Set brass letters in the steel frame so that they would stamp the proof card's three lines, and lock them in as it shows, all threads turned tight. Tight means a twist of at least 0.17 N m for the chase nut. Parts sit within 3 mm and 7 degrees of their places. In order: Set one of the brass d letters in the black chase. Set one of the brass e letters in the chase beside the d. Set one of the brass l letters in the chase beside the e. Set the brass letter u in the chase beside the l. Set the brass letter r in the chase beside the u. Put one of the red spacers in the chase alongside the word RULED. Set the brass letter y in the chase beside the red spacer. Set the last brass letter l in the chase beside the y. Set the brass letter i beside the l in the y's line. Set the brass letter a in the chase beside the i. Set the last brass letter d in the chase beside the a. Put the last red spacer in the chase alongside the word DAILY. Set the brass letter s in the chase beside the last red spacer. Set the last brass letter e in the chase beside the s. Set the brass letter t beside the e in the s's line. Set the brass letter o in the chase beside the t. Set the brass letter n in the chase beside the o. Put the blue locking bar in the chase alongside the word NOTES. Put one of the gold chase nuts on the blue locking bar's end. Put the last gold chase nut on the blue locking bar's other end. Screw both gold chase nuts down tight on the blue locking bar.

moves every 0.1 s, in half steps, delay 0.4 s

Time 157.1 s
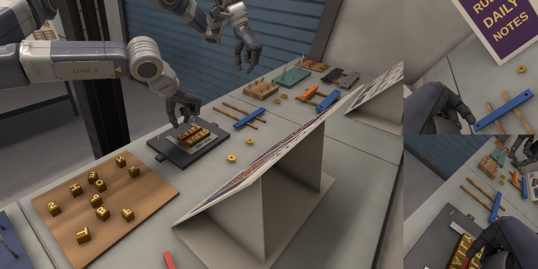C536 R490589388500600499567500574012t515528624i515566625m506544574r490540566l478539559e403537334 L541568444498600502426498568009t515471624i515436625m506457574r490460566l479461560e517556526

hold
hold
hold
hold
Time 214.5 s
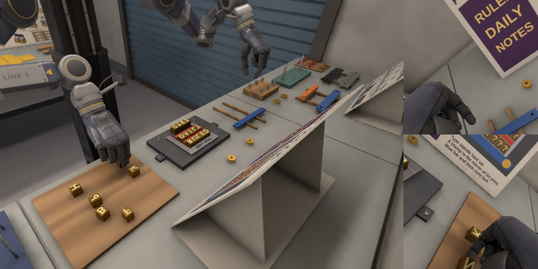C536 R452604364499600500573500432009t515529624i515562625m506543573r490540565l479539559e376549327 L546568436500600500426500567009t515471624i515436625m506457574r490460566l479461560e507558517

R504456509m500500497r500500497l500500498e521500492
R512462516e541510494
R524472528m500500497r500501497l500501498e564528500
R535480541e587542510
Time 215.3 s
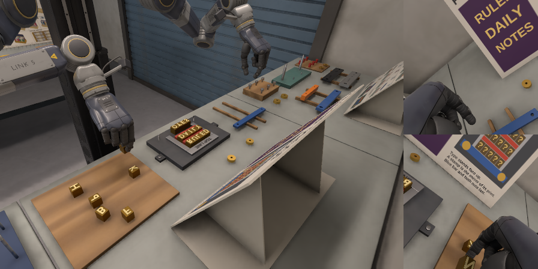C536 R456593368500600500573500432008t515530624i515562625m507544566r491540558l479540553e385551326 L546568436501600500426500567009t515471624i515436625m506457574r490460566l479461560e507558517

R565502582m500501499r500501499l500501499e613522566
R556504571e587512558
R539510550e555506541
R524514531
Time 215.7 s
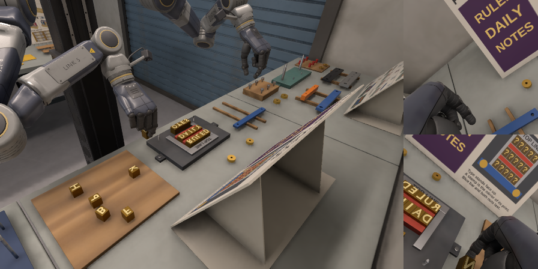C536 R469592383499600500573501432008t515530624i515562625m507544563r490541557l478541552e411562333 L546568436500600500426500567009t515471624i515436625m506457574r490460566l479461560e507558517

R509510514501498497500
hold
hold
hold
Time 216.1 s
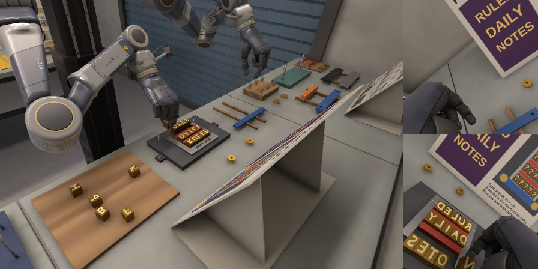C536 R480594397499600500573500432008t515530624i515562625m507545563r490542556l478542551e430565346 L546568436500600500426500567009t515471624i515436625m506457574r490460566l479461560e507558517

R498510501
R498520501500498500500
R497522499
R497518499
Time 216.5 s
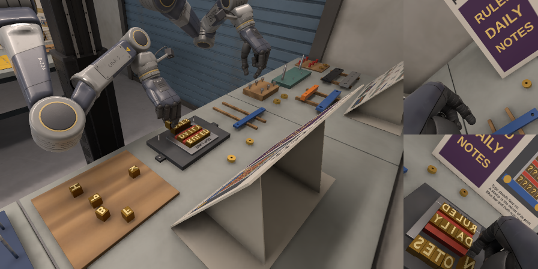C536 R481595398500600500574500433008t515530624i515562625m507545563r490542556l478542551e431565347 L546568436500600500426500567009t515471624i515436625m506457574r490460566l479461560e507558517

R499510503
R502502504
R501504502
R498510501
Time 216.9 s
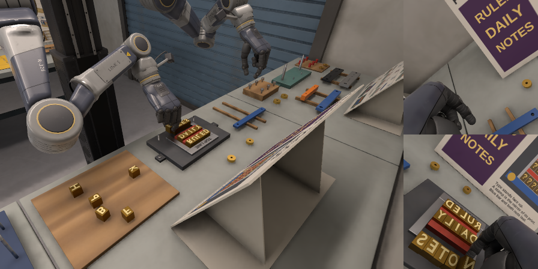C536 R481599398500600500575500433008t515530624i515562625m507545563r490542556l478542551e430566347 L546568436500600500426500567009t515471624i515436625m506457574r490460566l479461560e507558517

R496512500
R497510499
hold
Rt500512497r500501500
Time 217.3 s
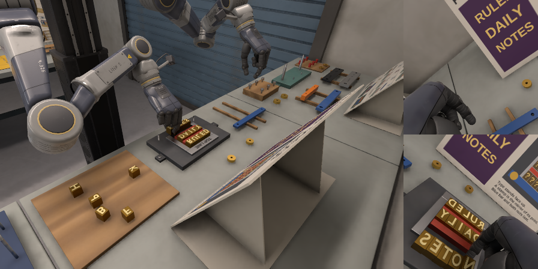C536 R482601398500600500575500433008t515530624i515562625m507545563r490542556l478542551e429567347 L546568436500600500426500567009t515471624i515436625m506457574r490460566l479461560e507558517

hold
hold
Rt500507498i501493498
Rt501500500i500501500r500499500
Rt500499500i500502500
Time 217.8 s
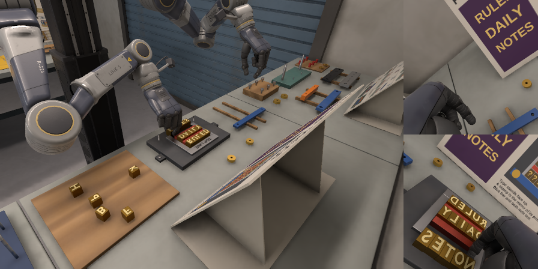C536 R482602398500600500575500433009t515530624i515562625m507545563r490542556l478542551e428568347 L546568436500600500426500567009t515471624i515436625m506457574r490460566l479461560e507558517

Rt500499500
R496490500
R497470499e514488498
R500462509500476500500e512474483
R504472522500436500500m500500501e492460455
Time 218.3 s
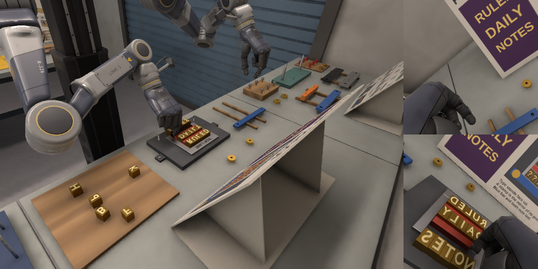C536 R482602398500600500575500433011t515529624i515564625m507545563r490542556l478542551e428568347 L546568436500600500426500567009t515471624i515436625m506457574r490460566l479461560e507558517

R504486531500406500500i500501500m500501504r500498503l500499501e472448436
R502494532500396500500m500499506r500499506l501498505e461442432
R503498534502396499500m499498508r500499505l500498504e464436438
R506498535502396499500l500499503e477428447
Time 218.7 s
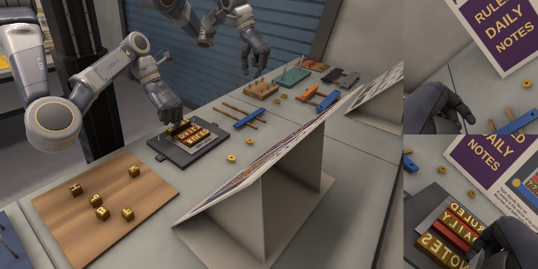C536 R482597400500600500583500444012t515528624i515564625m507545563r490542556l478542551e430565345 L546568436500600500426500567009t515471624i515435625m506457574r490460566l479461560e507558517

R505502529502400499500m500500502r500500502l501498503e491422458
R502506519502410499500m500500502r500500502l501499503e502422468
R502508513504422498500m500500502r500500502e514430482
R502514508504452498500r500500502e513462494
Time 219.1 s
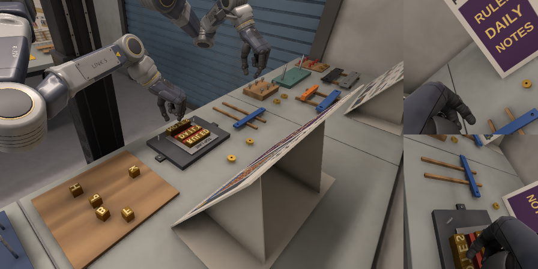C536 R483596407499600499599501517011t515528624i515565625m506544570r490540561l478540555e424553332 L546568436500600500426500567009t515471624i515436625m506457574r490460566l479461560e507558517

R501524502504482498500m500500502r500500502l500500501
R498526501r500500502
R497520499l500501501
R504510494l500501501
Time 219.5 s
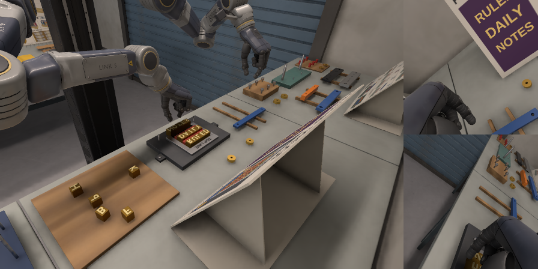C536 R485597411499600499570501572011t515528624i515566625m506543573r490540564l479538558e426536326 L546568436500600500426500567009t515471624i515436625m506457574r490460566l479461560e507558517

R512502488
R516498483
R516498483
R511500486t500499500i499500500
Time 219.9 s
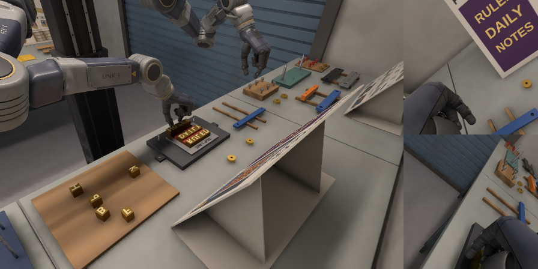C536 R485602411500600500567500574011t515528624i515565625m506543574r490540566l479539559e426537326 L546568436500600500426500567009t515471624i515436625m506457574r490460566l479461560e507558517

R506500490
R503498496
hold
R490498507
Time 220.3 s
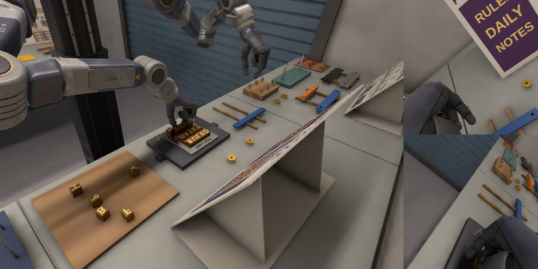C536 R489602407500600500567500574011t515528624i515565625m506543574r490540566l479539559e426536326 L546568436500600500426500567009t515471624i515436625m506457574r490460566l479461560e507558517

R481500516t500500501e505496502
R475500523e505500502
R476498520t500501500
R476498505
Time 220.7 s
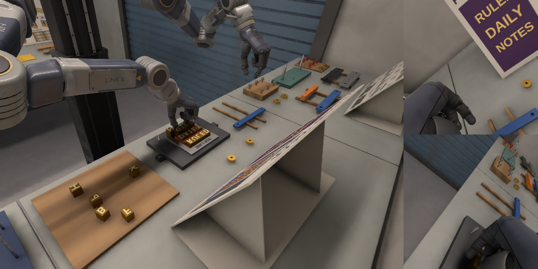C536 R489602407500600500567500574012t515527624i515566625m506543574r490540566l479539559e426536326 L546568436500600500426500567009t515471624i515436625m506457574r490460566l479461560e507558517

R476500487
R475500476
R476500474
R490500478
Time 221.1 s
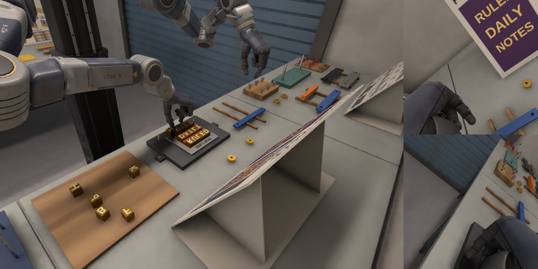C536 R485602411500600500567500574012t515528625i515566625m506543574r490540566l479539559e426537326 L546568436500600500426500567009t515471624i515436625m506457574r490460566l479461560e507559517

R507498481
R516498483
R517500485
R512500488
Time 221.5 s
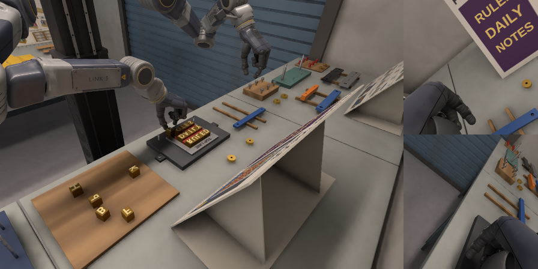C536 R480602406500600500567500574011t515528624i515566625m506543574r490540566l479539559e420536324 L546568436500600500426500567009t515471624i515436625m506457574r490460566l479461560e507559517

R506500493e504490500
R501498497
hold
R497500499
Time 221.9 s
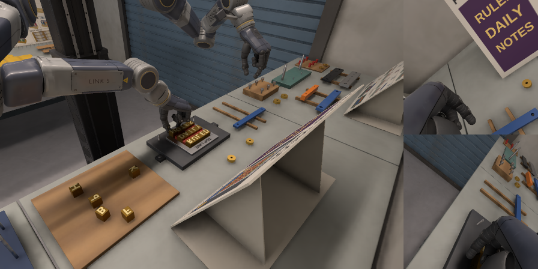C536 R484602402500600500567500574011t515528624i515566625m506543574r490540566l479539559e419535323 L546568436500600500426500567009t515471624i515436625m506457574r490460566l479461560e507559517

hold
Rt499499500
R497498499
R488482499
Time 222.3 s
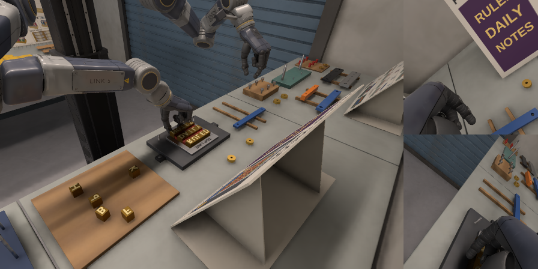C536 R485602402500600500567500574011t515528624i515566625m506543574r490540566l479539559e420533323 L546568436500600500426500567009t515471624i515436625m506457574r490460566l479461560e507558517

R478460495
R475452490
R481454487
R488470493
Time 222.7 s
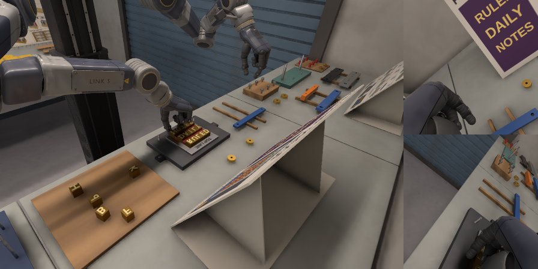C536 R484602401500600500567500574012t515528624i515566625m506543574r490540566l479539559e420533323 L546568436500600500426500567009t515471624i515436625m506457574r490460566l479461560e507558517

hold
R498498501
hold
hold
